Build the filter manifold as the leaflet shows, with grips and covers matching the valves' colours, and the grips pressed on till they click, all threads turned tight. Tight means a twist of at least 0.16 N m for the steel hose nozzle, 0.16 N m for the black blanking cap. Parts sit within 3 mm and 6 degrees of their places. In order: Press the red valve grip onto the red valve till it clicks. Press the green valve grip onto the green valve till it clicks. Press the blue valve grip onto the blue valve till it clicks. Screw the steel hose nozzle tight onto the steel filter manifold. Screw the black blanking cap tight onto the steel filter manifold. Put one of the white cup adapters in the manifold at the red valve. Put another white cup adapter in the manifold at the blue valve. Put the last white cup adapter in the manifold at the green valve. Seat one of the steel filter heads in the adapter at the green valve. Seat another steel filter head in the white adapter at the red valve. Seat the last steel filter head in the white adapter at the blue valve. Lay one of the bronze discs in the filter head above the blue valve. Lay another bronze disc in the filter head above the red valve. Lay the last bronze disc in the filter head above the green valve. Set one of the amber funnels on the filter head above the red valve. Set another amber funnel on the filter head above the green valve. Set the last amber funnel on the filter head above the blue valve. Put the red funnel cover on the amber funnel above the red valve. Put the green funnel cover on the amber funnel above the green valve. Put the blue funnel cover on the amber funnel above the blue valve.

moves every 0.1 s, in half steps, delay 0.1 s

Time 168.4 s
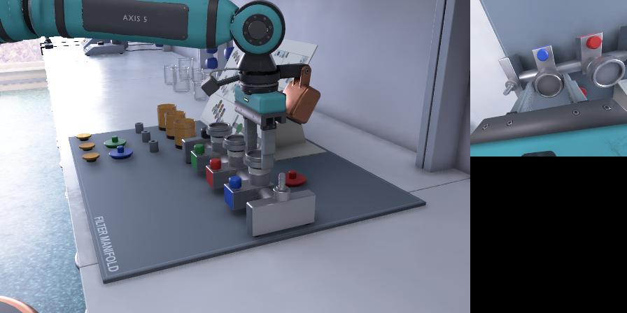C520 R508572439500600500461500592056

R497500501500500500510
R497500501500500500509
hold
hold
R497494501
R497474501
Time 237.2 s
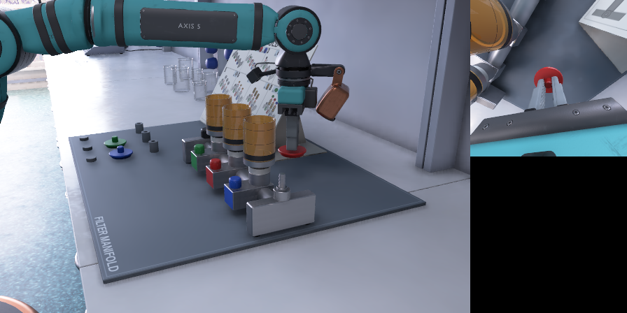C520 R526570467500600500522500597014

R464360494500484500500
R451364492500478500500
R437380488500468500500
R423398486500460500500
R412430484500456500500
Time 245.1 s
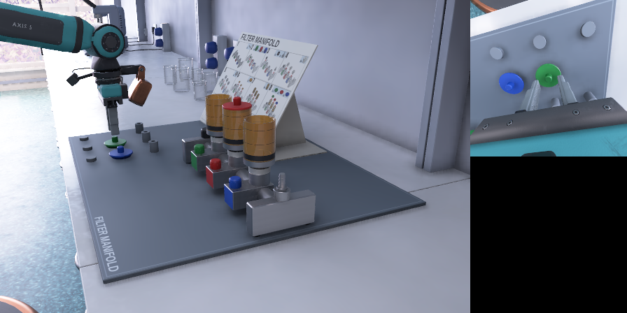C520 R417587533500600500461500592035

R499534497
R498524499
hold
hold
hold
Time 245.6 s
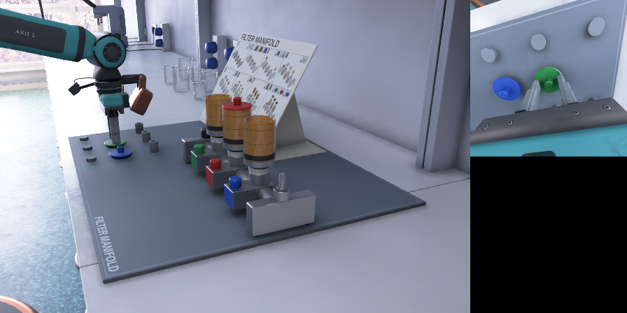C520 R417592533500600500461500592035

R499498497500500500473
hold
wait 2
R498496499
R498482499
R498470499
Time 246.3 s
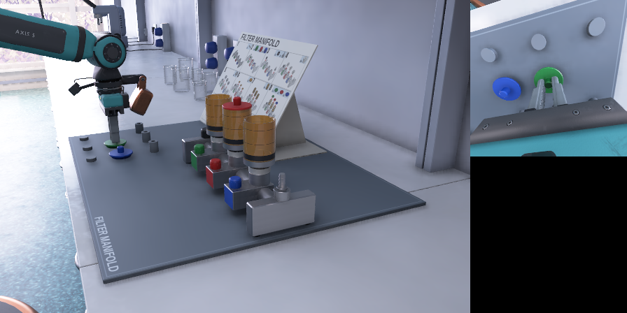C520 R417591533500600500461500592014

R498470499
R498480499
hold
hold
hold
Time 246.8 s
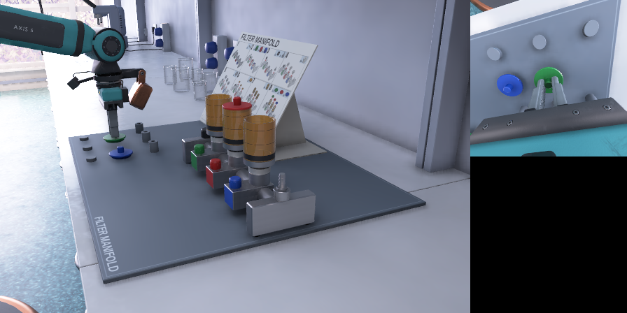C520 R417588533500600500461500592014

R508468491
R522438483
R546410468
R566402452
R584402440
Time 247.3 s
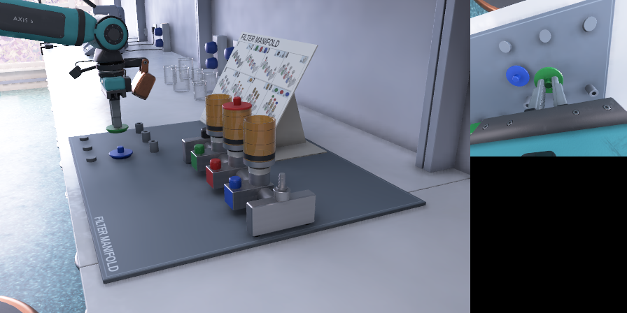C520 R424575528499600500461499592014

R596406432
R602412428
R606420425
R608424424
R611428423
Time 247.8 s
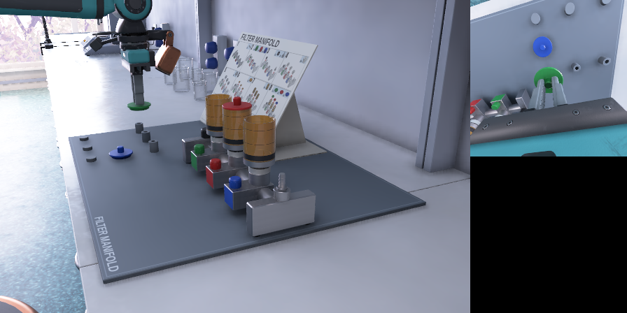C520 R443560516499600501461499592014

R614432422
R614436420
R617442419
R618446418
R620452418
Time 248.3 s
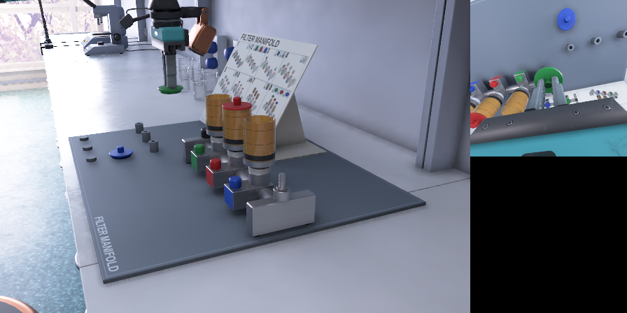C520 R466548500499600501461499592014

R618460418
R611476423
R599494431
R569514451
R540526472
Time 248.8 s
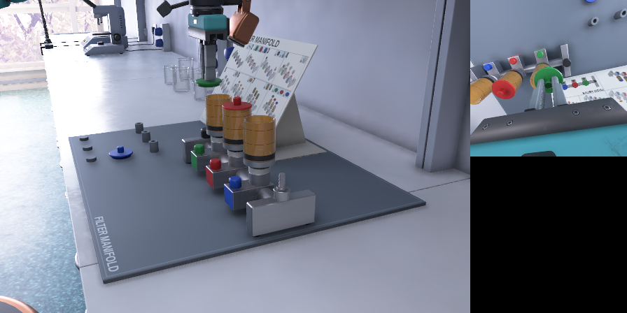C520 R488544485499600500461499592014

R514524488
R503514497499500497500
hold
hold
hold
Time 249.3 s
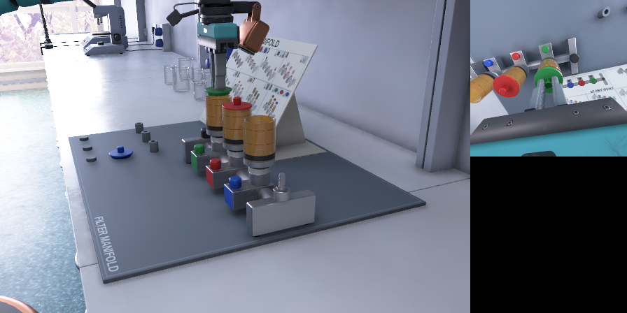C520 R489547485500600500461500592014

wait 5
R497498501
R497502501
R497506503
R497508501
R497510501
R497510501
R497510501
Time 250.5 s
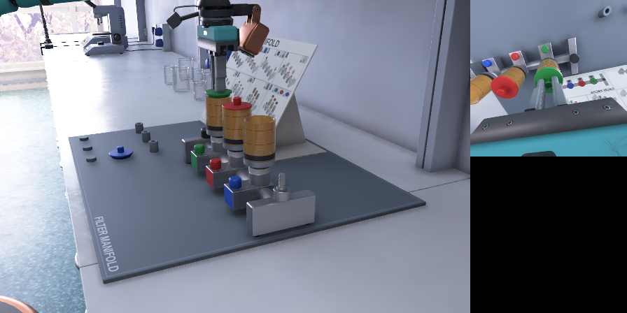C520 R489549485500600500461500592014

R497508501
R498506499
hold
hold
R498500499500500500510
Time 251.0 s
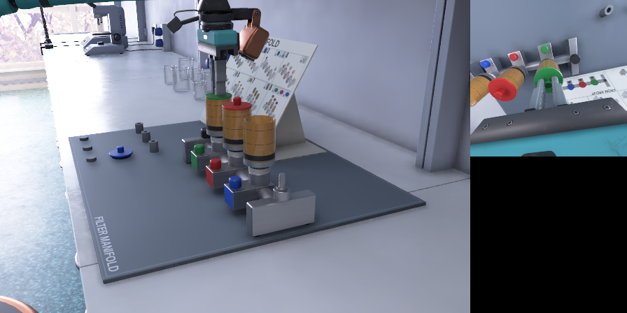C520 R489550485500600500461500592014

hold
hold
R497498501
R497494501
R496472500
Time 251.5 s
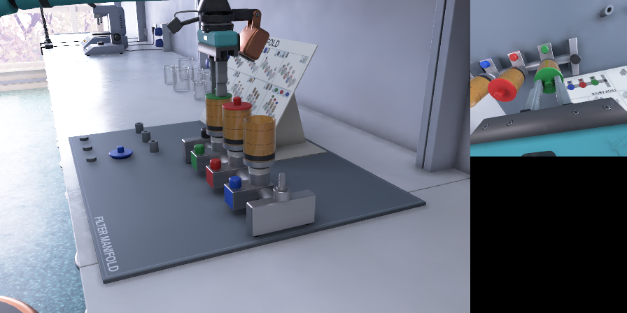C520 R489551485500600500461500592024

R492448503
R474440511
R450452520500500500511
R418482535
R394512544
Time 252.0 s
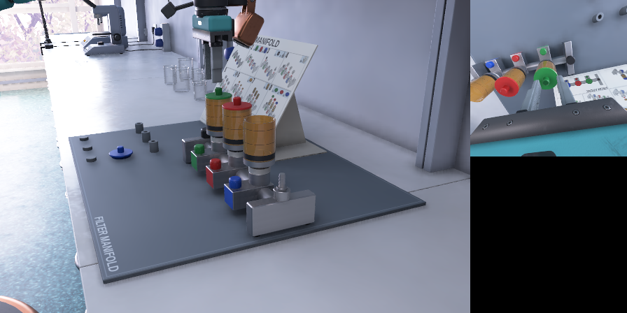C520 R483543487500600500461500592035

R380538551
R378556552
R380566553
R380574551
R383578550
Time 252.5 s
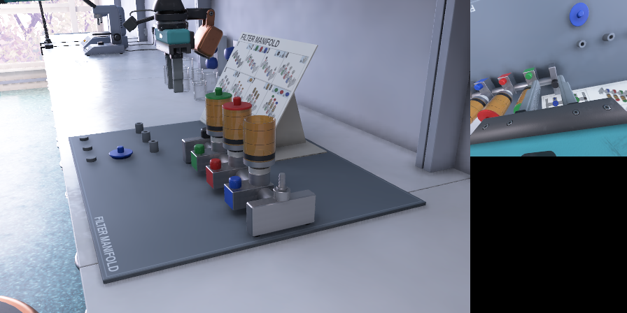C520 R460553497500600500461500592035

R384582548
R386584547
R390588544
R392590543
R398592541
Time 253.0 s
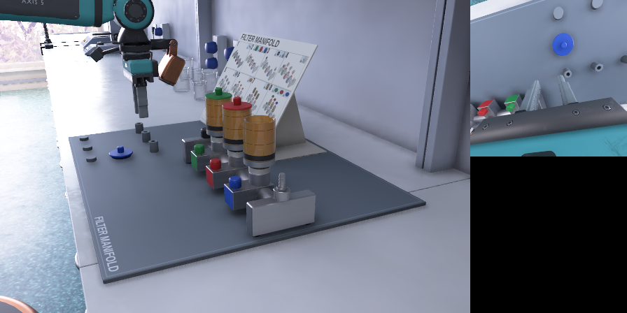C520 R438570507500600500461501592035

R413588537
R432576527
R458552517
hold
hold
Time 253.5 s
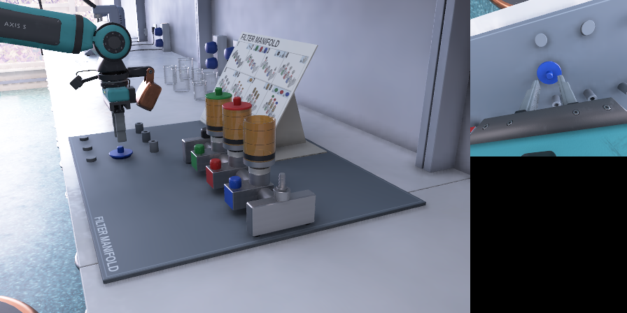C520 R426585512500600500461500592035

hold
hold
R498514499
R498528499
R498538499
R498538499
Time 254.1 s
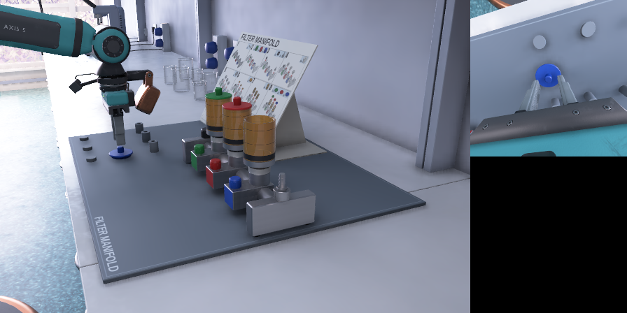C520 R426588512500600500461500592035

hold
R498514499
hold
hold
hold
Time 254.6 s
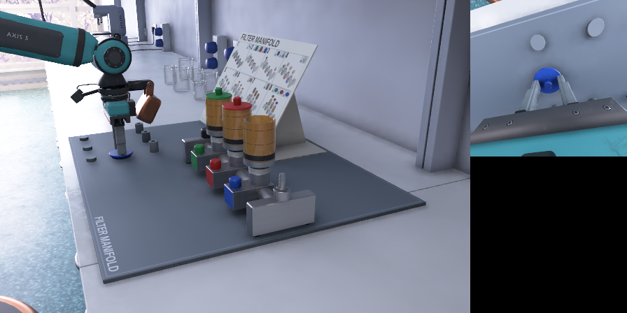C520 R426592512500600500461500592035

R498496499500500500472
hold
hold
hold
hold
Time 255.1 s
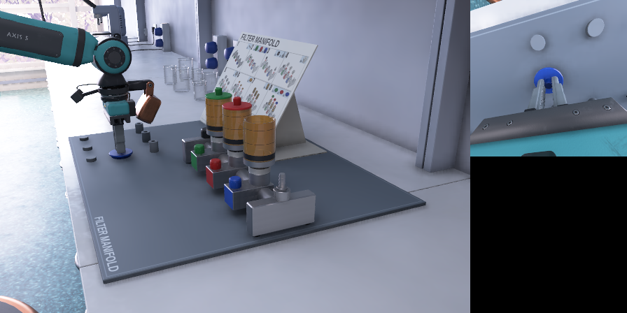C520 R426592512500600500461500592014

hold
R500490500
R500476500
R498470499
R498474499
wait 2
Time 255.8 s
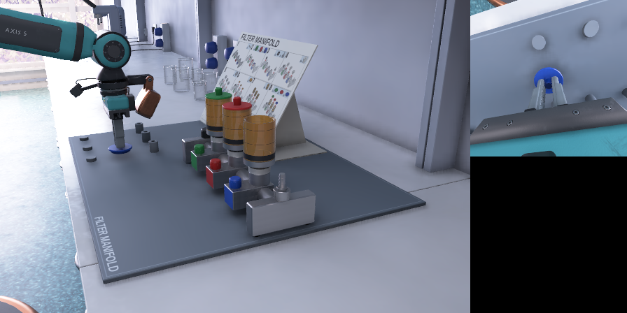C520 R426588512500600500461500592014

hold
hold
R507472490
R519444480
R538418462
R558408446
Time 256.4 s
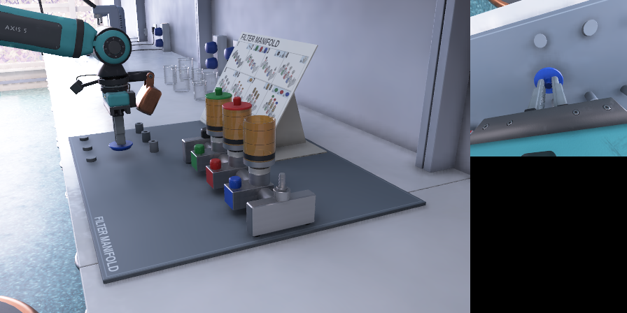C520 R428581510500600500461500592014

R572408433
R580410425
R584416421
R589422418
R591426415
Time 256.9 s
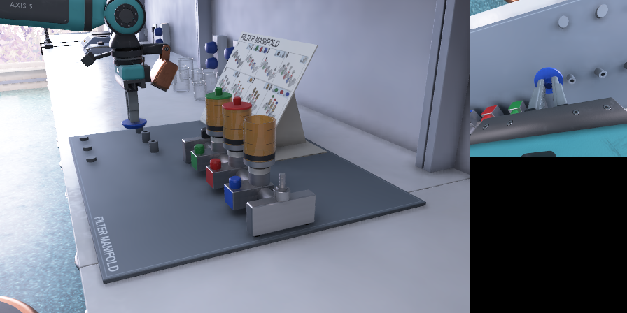C520 R442566498500600501461499592014

R593430414
R593432414
R596436413
R596438413
R597442411
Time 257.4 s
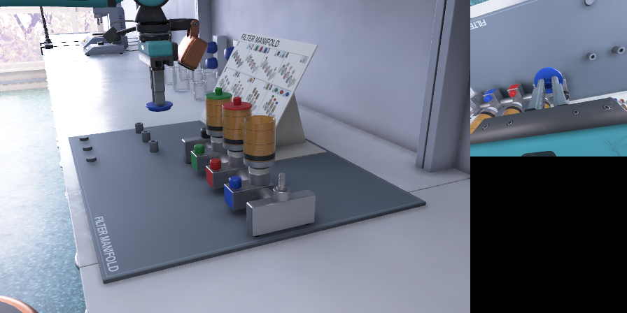C520 R463551479500600501461499592014

R597444411
R598448409
R599452410
R600456408
R602462409
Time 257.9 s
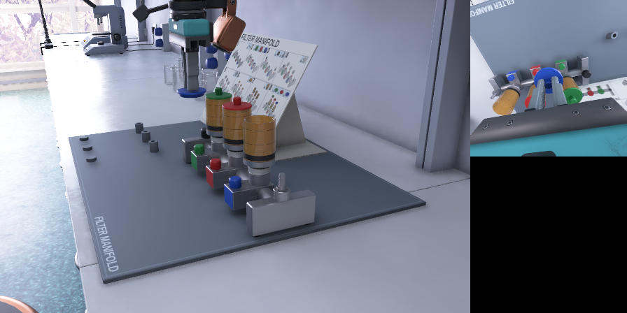C520 R481542464500600501461499592014

R603470407
R604482405
R600496408
R586520419
R568540438
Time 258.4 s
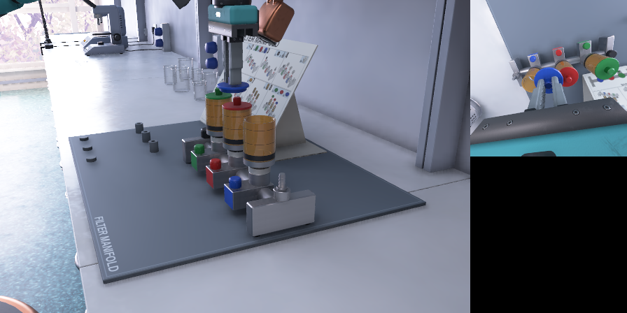C520 R503539444499600501461499592014

R542550462
R521546481
R507532494
hold
R497504501
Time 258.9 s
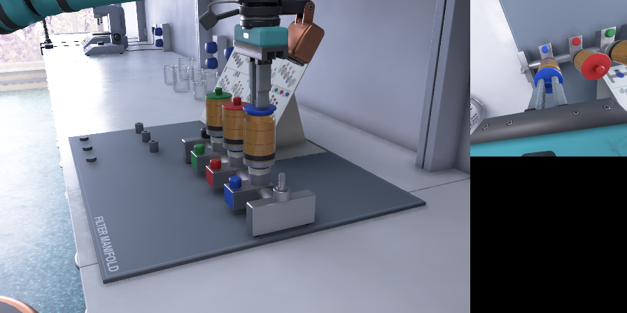C520 R509547439500600500461500592014

hold
hold
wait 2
R497502503
R497506503
R497510503
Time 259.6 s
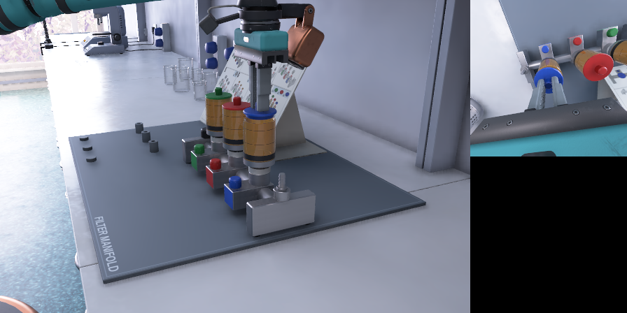C520 R509548439500600500461500592014

R497512503
R497512501
R497512501
hold
hold
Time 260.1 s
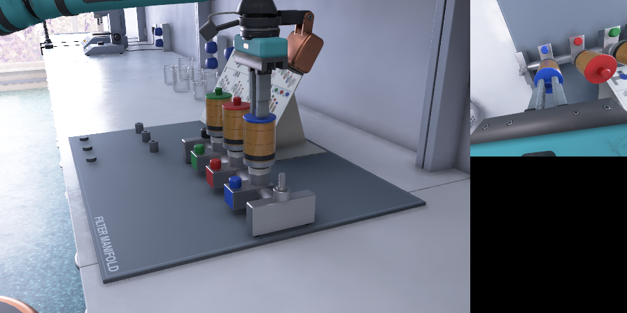C520 R509550439500600500461500592014

hold
R497500501500500500510
hold
hold
hold
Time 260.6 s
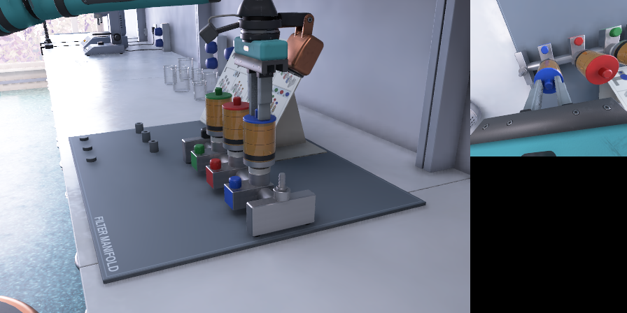C520 R509551439500600500461500592024

R497494501
R497476501
R493456501
R472438503
R448428504500500500535
R417424506
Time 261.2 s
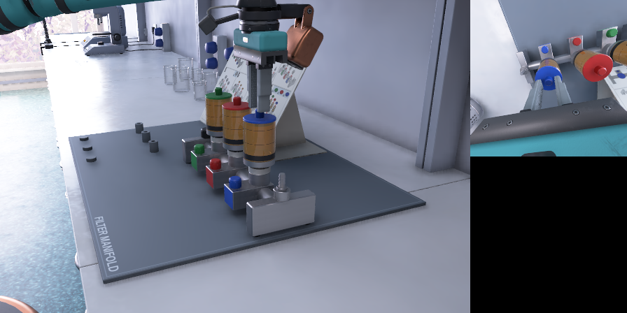C520 R507545439500600500461500592024

R395424507
R379432507
R377442508
R393464506
R419484507
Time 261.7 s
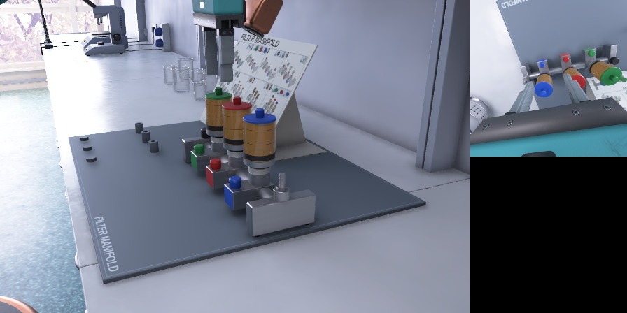C520 R487532440500600500461500592059

R451496503
R475500502
hold
hold
hold
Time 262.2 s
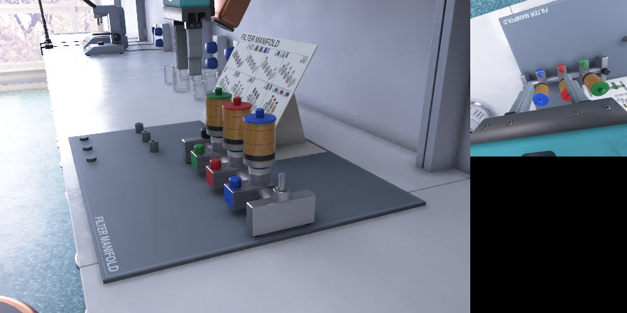C520 R479531440500600500461500592059

hold
hold
hold
hold
hold
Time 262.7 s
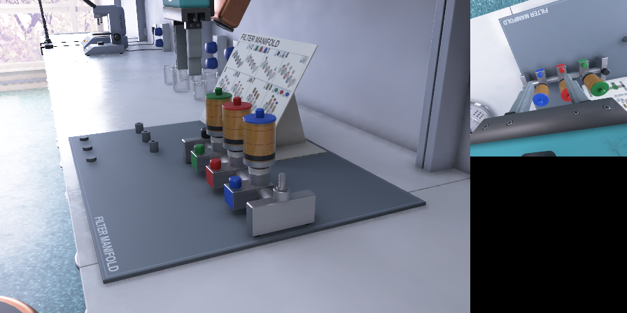C520 R479531440500600500461500592059

hold
hold
hold
hold
hold
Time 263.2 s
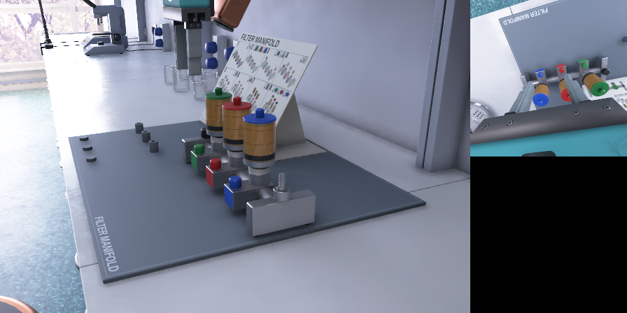C520 R479531440500600500461500592059

done
